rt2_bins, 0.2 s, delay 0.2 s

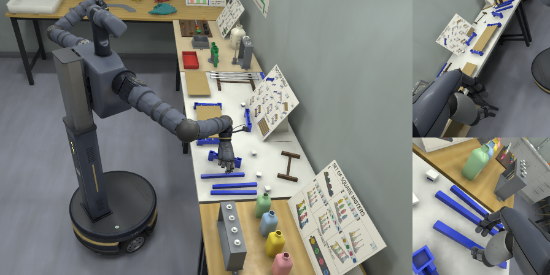R 358 -580 60, 0 -1 -100, -52 -85 1, 28, tips 15 25 124, 24 68 126, 6 68 125, -10 40 66, -22 39 60. L 330 471 338, 1 0 -100, -43 90 -1, 15, tips 15 -32 125, 24 -62 125, 6 -62 125, -10 -40 66, -21 -40 59. Base. Camera -547 -1384 1222, 53 57 -63, 77 -63 8

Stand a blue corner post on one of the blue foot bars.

0 129 127 119 130 126 128 181 128 128 128 128 128 128 128 128 128 128 128 128 128 128 128 128 128 128 128 128 128 216 128 128 128 128 128 128 128 128 128 128 128 128 128 128 128 128 128 128
